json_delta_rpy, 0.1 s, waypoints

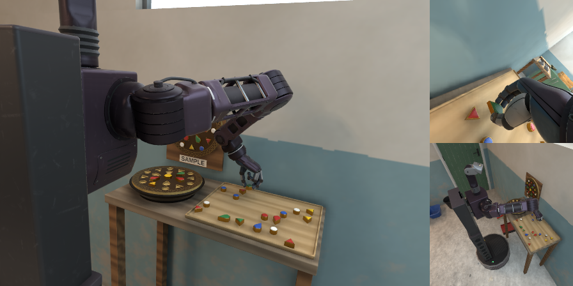R 514 -263 54, 1 0 -100, 22 -98 0, 17, tips 13 24 104, 19 53 105, 5 54 105, -8 33 51, -17 33 46. Base. Camera -351 -411 422, 92 31 -25, 33 -94 7

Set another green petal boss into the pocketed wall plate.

{"arm": {"position": {"x": -25.4, "y": 56.8, "z": 14.6}, "rotation": {"roll": -0.1, "pitch": 0.2, "yaw": -2.1}, "grip": 0.02, "thumb": {"thumb_x": 0.5, "thumb_y": 10.6, "thumb_z": -3.2}, "index": {"index_x": -0.6, "index_y": -4.9, "index_z": -1.3}, "middle": {"middle_x": -0.1, "middle_y": -6.8, "middle_z": -2.8}, "ring": {"ring_x": 0.0, "ring_y": 0.0, "ring_z": -1.6}, "little": {"little_x": 0.0, "little_y": 0.0, "little_z": -1.2}}, "base": {"forward": 0.1, "left": -0.2, "turn_left": 0.0}}
